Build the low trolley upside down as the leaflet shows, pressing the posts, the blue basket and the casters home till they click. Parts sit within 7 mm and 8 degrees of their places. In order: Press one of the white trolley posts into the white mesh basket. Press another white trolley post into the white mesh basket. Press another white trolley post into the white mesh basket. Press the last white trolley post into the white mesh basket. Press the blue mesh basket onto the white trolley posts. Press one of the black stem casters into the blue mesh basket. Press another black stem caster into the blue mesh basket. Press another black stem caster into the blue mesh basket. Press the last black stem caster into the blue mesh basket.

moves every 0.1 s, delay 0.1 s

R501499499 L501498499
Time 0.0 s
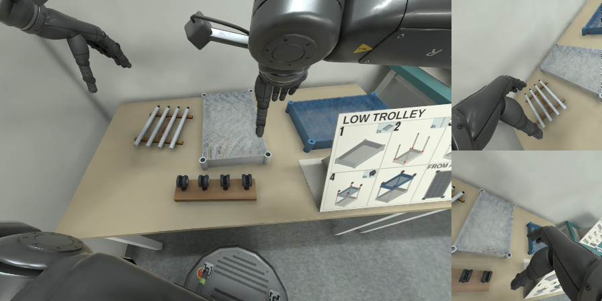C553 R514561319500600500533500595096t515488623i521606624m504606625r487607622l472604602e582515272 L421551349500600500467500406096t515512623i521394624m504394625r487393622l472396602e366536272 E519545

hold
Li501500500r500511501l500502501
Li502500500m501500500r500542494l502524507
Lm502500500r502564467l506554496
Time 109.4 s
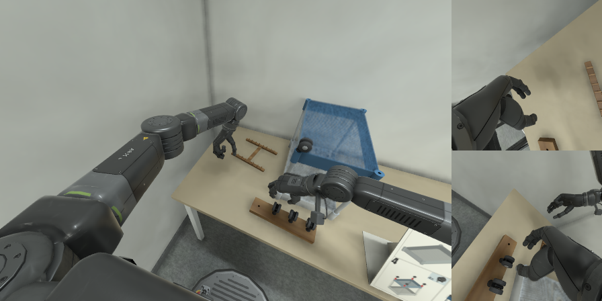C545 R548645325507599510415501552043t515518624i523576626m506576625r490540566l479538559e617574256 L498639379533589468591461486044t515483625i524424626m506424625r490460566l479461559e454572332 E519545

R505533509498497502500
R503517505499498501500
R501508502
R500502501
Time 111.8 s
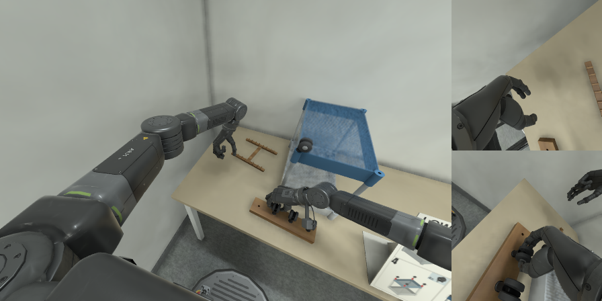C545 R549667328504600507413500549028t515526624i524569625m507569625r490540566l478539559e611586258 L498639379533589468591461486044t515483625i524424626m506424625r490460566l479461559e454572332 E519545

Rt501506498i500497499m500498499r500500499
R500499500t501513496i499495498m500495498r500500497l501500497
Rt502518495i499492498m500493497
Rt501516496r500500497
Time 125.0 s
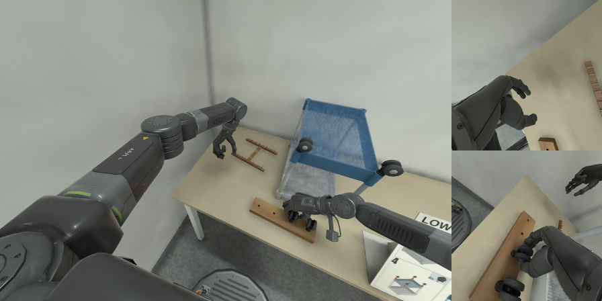C545 R565667320505600507414500551025t515526624i524566626m506567625r490540562l479540556e619583247 L498639379533589468591461486044t515483625i524424626m506424625r490460566l479461559e454572332 E519545

R499471499
R500461499m500492497r500501497l500501498
R501457497500501500500
R509453493501504500500
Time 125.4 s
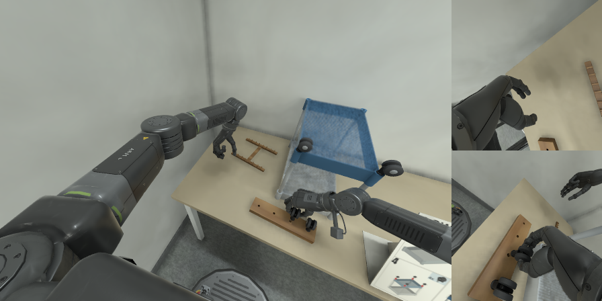C545 R565656320505600508414500551025t515526624i524566626m506567625r490541559l479540553e622577244 L498639379533589467591461486044t515483625i524424626m506424625r490460566l479461559e454571332 E519545

R520449487501508499500r500501498l500501498e516471473
R531445480502511499500e518468460
R536444476502513498500
R538445474502514498500r499501499
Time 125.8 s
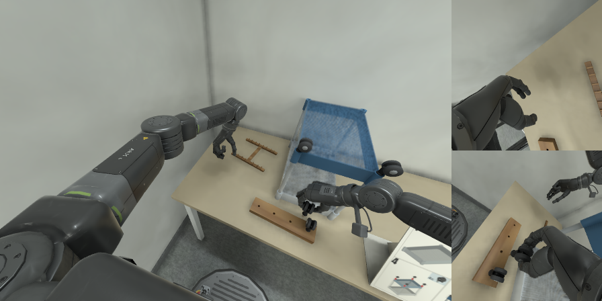C545 R574637314507599509420500560025t515526624i524566626m507566625r490542557l478542551e629565230 L498639379533589467591461486044t515483625i524424626m506424625r490460566l479461559e454572332 E519545

R539445474501515498500
R540445474501515498500
R539445475501515498500
R540444476502516498500
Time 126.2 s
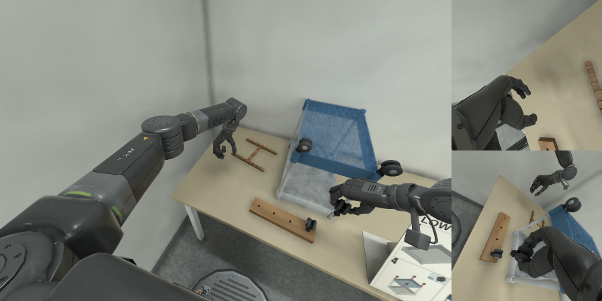C545 R589616304511599510433500575025t515526624i524566626m507566625r490542556l478542551e630558209 L498639379533589467591461486044t515483625i524424626m506424625r490460566l479461559e454572333 E519545

R542445479501516499500
R547448486501519499500
R552452495500522500500
R557458507500525501500
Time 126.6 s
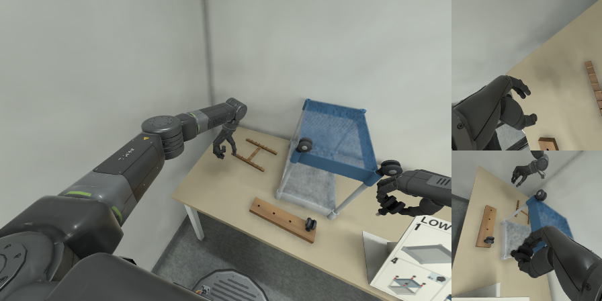C545 R604597298515598510450499586025t515526624i524566626m507566625r490542556l478542551e629555198 L498639380533589468591461486044t515483625i524424626m506424625r490460566l479461559e454572333 E519545

R560463516500526502500
R560469523500527502500
R561472527500528502500e504492531 Le500500500
R560475529500528503500
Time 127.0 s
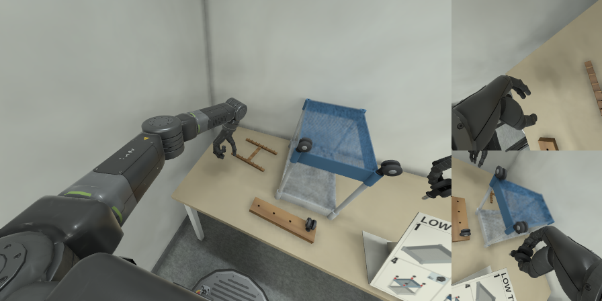C545 R630582303514599504486498599025t515526624i524566626m507566625r490542556l478542551e630553204 L498639380533589468591461486044t515483625i524424626m506424625r490460566l479461559e454572333 E519545

R556477529500527503500
R544483523499521502500
R529488517499515500500
R516493509500508499500
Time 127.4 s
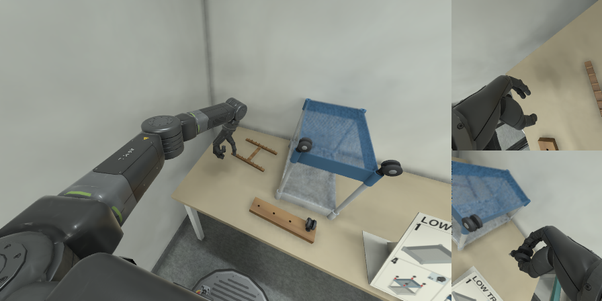C545 R650574312510600499518499598025t515526624i524566626m507566625r490542556l478542551e630549217 L498639379533589468591461486044t515483625i524424626m506424625r490460566l479461559e454572333 E519545

R507495505501504499500
hold
hold
hold
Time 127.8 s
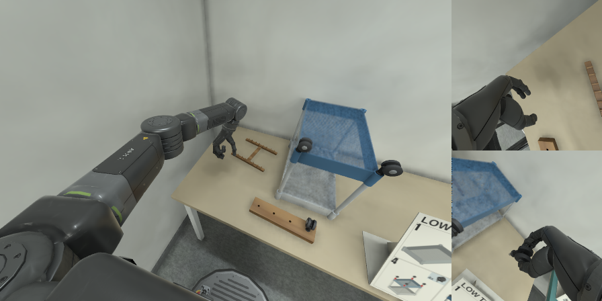C545 R654573314510599499524499597025t515526624i524566626m507566625r490542556l478542551e630549219 L498639380533589468591461486044t515483625i524424626m506424625r490460566l479461559e454572333 E519545

hold
hold
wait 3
B503501503
B512502510
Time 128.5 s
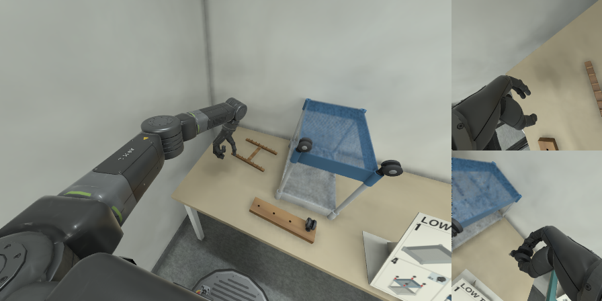C545 R654573315510599499524499597025t515526624i524566626m507566625r490542556l478542551e630549218 L498639379533589468591461486044t515483625i524424626m506424625r490460566l479461559e454572333 E519545

R498499501 B525504521
R498500505499500500500 B537507532
B546510540
R499501506 B551511544
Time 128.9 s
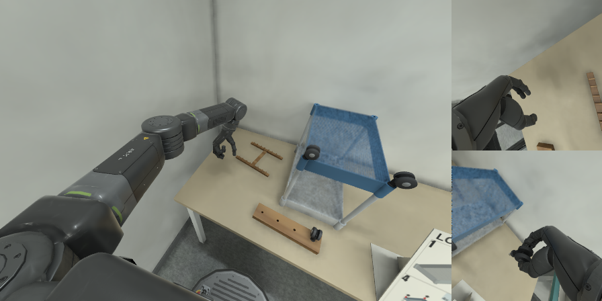C545 R654573316510599499524498597025t515526624i524566626m507566625r490542556l478542551e631549227 L498638381533589468591461486044t515483625i524424626m506424625r490460566l479461559e453572337 E519545

B551511543
B547510541
B540508535
B530506527
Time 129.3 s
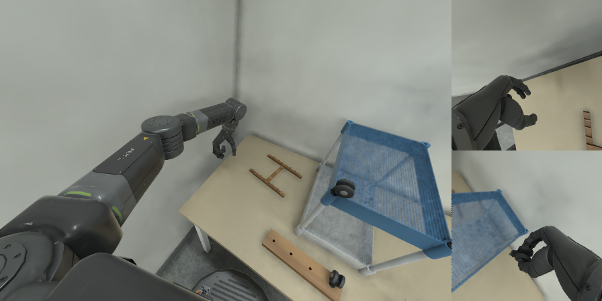C546 R653574314510599498524500597025t515526624i524566626m507566625r490542556l478542551e630549217 L498640379533589467591461486044t515483625i524424626m506424625r490460566l479461559e453572331 E519545

B517503515
hold
hold
hold
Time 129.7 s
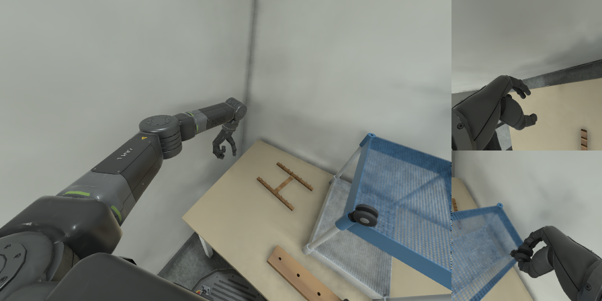C546 R653573313510599498524499597025t515526624i524566626m507566625r490542556l478542551e630549216 L498639378533589467591461486044t515483625i524424626m506424625r490460566l479461559e453571331 E519545

hold
hold
hold
hold
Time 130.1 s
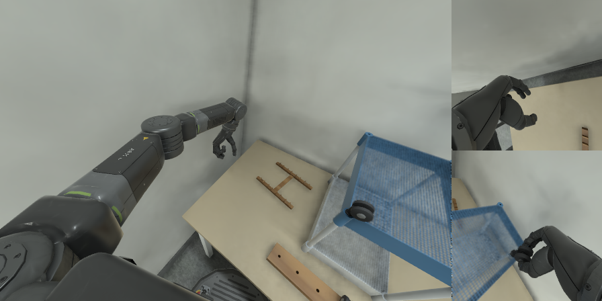C545 R654573315510599499524499597025t515526624i524566626m507566625r490542556l478542551e630549219 L498639380533589468591461486044t515483625i524424626m506424625r490460566l479461559e454572333 E519545

hold
hold
hold
hold
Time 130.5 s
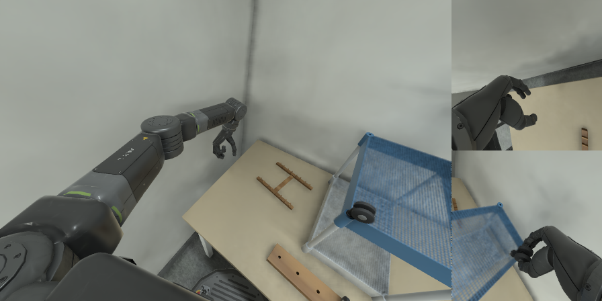C545 R654573314510599499524499597025t515526624i524566626m507566625r490542556l478542551e630549219 L498639379533589468591461486044t515483625i524424626m506424625r490460566l479461559e454572333 E519545

E494500
E473502
E441504
E407506
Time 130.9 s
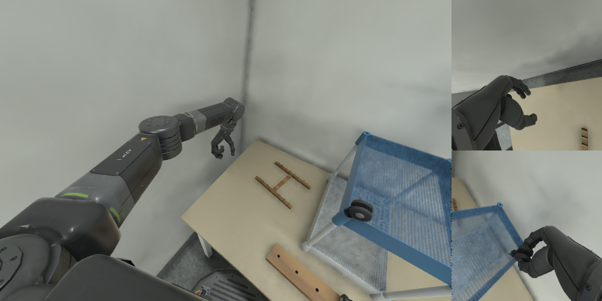C545 R651573319510599499521499598025t515526624i524566626m507566625r490542556l478542551e630549223 L494639380534589468591461488044t515483625i524424626m506424625r490460566l479461559e451572331 E518545

E380508
E367508
E370508
E389507
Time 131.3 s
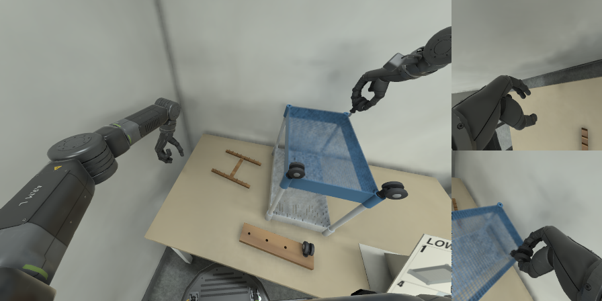C547 R587573385510599504470499595025t515526624i524566626m507566625r490542556l478542551e617548291 L420638360545589489585461535044t515483625i524424626m506424625r490460566l479461559e407571297 E488547

E421505
hold
hold
hold
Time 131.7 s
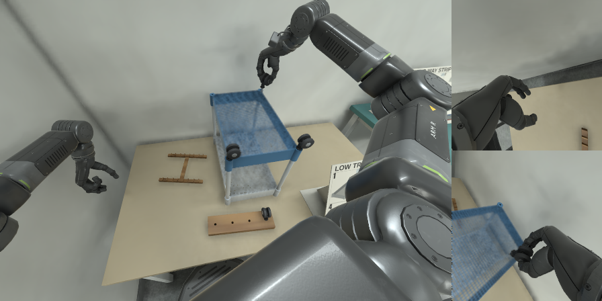C549 R531572407508599507440499580025t515526624i524566626m507566625r490542556l478542551e590548328 L382638328546589505569461561044t515483625i524424626m506424625r490460566l479461559e390571264 E469548

hold
hold
Rt502517496r500501500
hold
R501499504500503500500
